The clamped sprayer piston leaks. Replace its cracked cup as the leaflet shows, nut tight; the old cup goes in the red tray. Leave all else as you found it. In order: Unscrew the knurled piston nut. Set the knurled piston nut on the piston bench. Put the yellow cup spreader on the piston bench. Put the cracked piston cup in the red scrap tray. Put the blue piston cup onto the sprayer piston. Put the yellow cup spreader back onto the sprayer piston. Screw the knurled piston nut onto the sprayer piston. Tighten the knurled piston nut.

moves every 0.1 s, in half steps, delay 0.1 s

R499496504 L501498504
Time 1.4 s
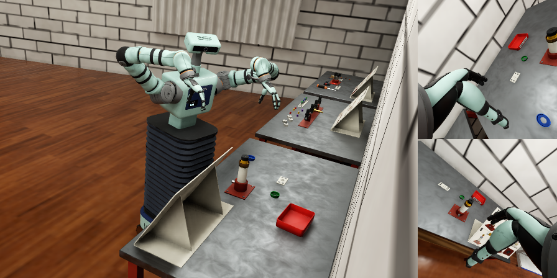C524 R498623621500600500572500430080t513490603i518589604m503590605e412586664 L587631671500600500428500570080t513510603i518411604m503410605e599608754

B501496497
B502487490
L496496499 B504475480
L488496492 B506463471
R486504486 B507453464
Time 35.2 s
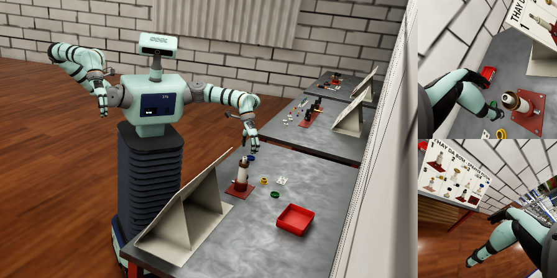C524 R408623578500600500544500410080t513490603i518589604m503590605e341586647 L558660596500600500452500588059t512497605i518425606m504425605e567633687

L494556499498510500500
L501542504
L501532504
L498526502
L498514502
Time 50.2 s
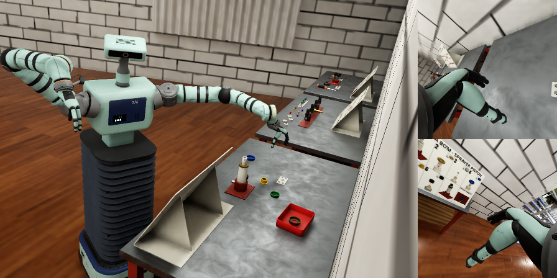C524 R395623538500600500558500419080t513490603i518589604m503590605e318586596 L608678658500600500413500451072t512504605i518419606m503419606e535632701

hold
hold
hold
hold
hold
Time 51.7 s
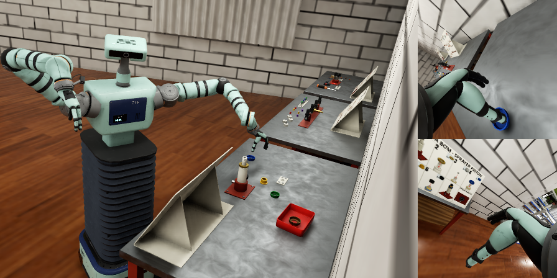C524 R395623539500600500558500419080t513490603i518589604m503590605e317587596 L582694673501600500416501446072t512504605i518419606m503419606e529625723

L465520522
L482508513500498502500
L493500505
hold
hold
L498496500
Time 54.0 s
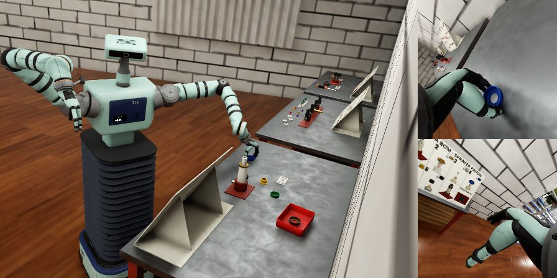C524 R395623539500600500558500419080t513490603i518589604m503590605e317587596 L577708676500600500417500445042t513491605i518436606m503438606e529628723

L498478502t500493499i500504499m500502499
L497458496500502500500t501486498i500507498m500504498
L492440477500510500500t501482498i500510498m500506498
L485430456500520500500
L479434433500526500500t501482498i499511498m501507498
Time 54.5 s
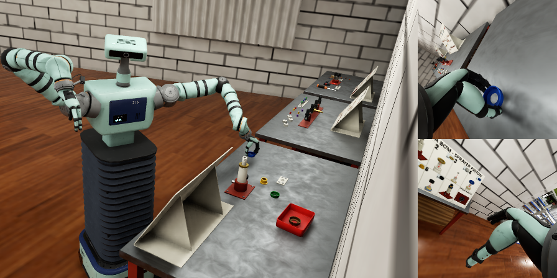C524 R395623539500600500558500419080t513490603i518589604m503590605e317587596 L577700674500600500415500448039t513490604i518438605m503439605e528625724

L476442417500526500500
L473448411500526500500
L473448409500526500500
L473446409500526500500
L473446409500526500500e517508444
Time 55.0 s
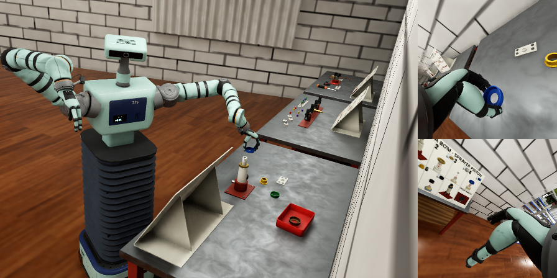C524 R395623539500600500558500419080t513490603i518589604m503590605e318586596 L571684651500600500404500470039t513490604i517438605m504439605e531627717

L473448411498526500500e514504439
L473448411498526500500
L473448409500528500500
L473446409500528500500
L473448411498526498500
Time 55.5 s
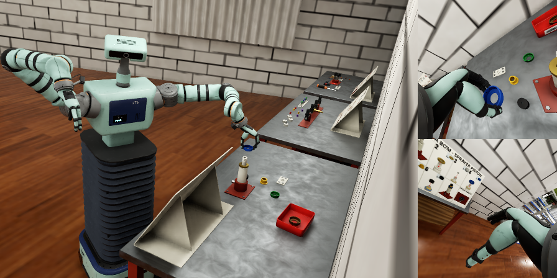C524 R395623539500600500558500419080t513490603i518589604m503590605e317587596 L564670625500600501400500496039t513490604i517438605m504439605e535628699

L473448411498526498500
L473450411498526500500
L474456415498526500500
L479472435500522498500
L487486458500516498500
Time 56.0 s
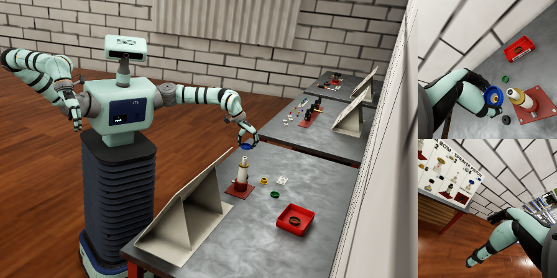C524 R395623539500600500558500419080t513490603i518589604m503590605e317587596 L557657600499600500402499521039t513490604i517438605m504439605e534628679

L493494481498510498500
hold
hold
L501498504
hold
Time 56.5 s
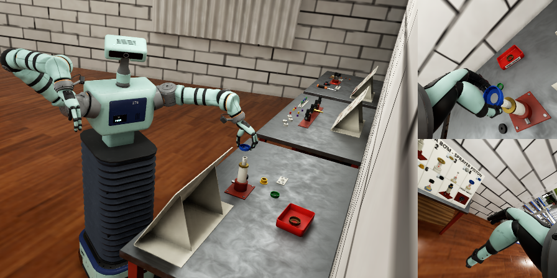C524 R395623539500600500558500419080t513490603i518589604m503590605e317587596 L556656594500600500404500529039t513490604i517438605m504439605e533629674

hold
hold
hold
L499498504
L499498506
hold
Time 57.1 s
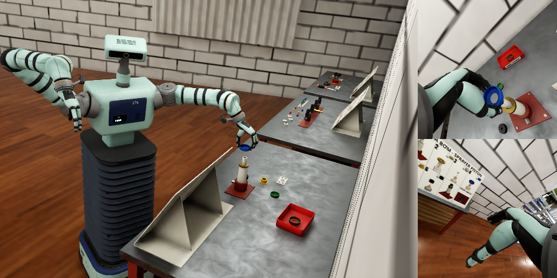C524 R395623539500600500558500419080t513490603i518589604m503590605e317587596 L556656594500600500404500529039t513490604i517438605m504439605e533629675

hold
hold
L505514505
L510532511
L510540511
L505540507
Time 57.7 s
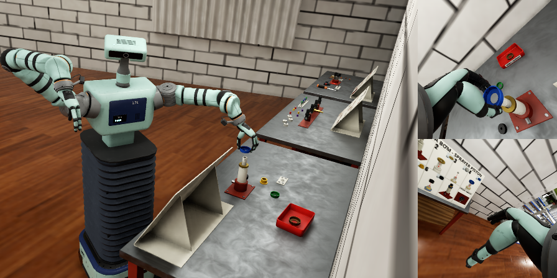C524 R394623539500600500558500419080t513490603i518589604m503590605e317587596 L557660595500600500404500529039t513490604i517438605m504439605e534630676

L501532504
L498520500
L498510500
hold
hold
